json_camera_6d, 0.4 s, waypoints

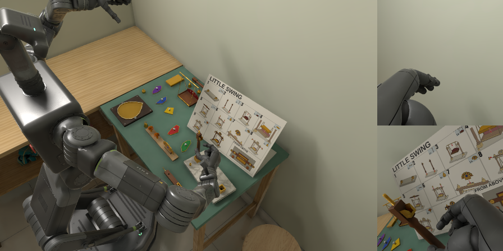R 54 97 1183, -53 -41 74, 83 -44 34, 15, tips 15 26 124, 15 68 125, 7 44 74, -10 40 66, -22 39 60. L -257 -456 1081, 82 42 38, -25 87 -42, 96, tips 15 12 123, 21 -106 124, 4 -106 125, -13 -107 122, -28 -104 102. Base. Camera 1110, 0 -63 -77
{"right": {"position": [0.054, 0.097, 1.183], "rotation": [-0.187, -0.795, -0.576, 0.829, -0.442, 0.341], "gripper": 0.015, "thumb": [0.015, 0.026, 0.124], "index": [0.015, 0.068, 0.125], "middle": [0.007, 0.044, 0.074], "ring": [-0.010, 0.040, 0.066], "little": [-0.022, 0.039, 0.060]}, "left": {"position": [-0.257, -0.456, 1.081], "rotation": [0.511, -0.246, -0.824, -0.250, 0.874, -0.417], "gripper": 0.096, "thumb": [0.015, 0.012, 0.123], "index": [0.021, -0.106, 0.124], "middle": [0.004, -0.106, 0.125], "ring": [-0.013, -0.107, 0.122], "little": [-0.028, -0.104, 0.102]}, "base": [0.000, 0.000, 0.000]}

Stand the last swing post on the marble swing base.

{"right": {"position": [0.080, 0.117, 1.148], "rotation": [-0.188, -0.795, -0.576, 0.829, -0.443, 0.341], "gripper": 0.016, "thumb": [0.015, 0.026, 0.124], "index": [0.015, 0.068, 0.125], "middle": [0.007, 0.044, 0.074], "ring": [-0.010, 0.040, 0.065], "little": [-0.021, 0.039, 0.060]}, "left": {"position": [-0.257, -0.455, 1.080], "rotation": [0.510, -0.246, -0.824, -0.250, 0.874, -0.416], "gripper": 0.096, "thumb": [0.015, 0.012, 0.123], "index": [0.021, -0.106, 0.124], "middle": [0.004, -0.106, 0.125], "ring": [-0.013, -0.107, 0.122], "little": [-0.028, -0.104, 0.102]}, "base": [0.000, 0.000, 0.000]}
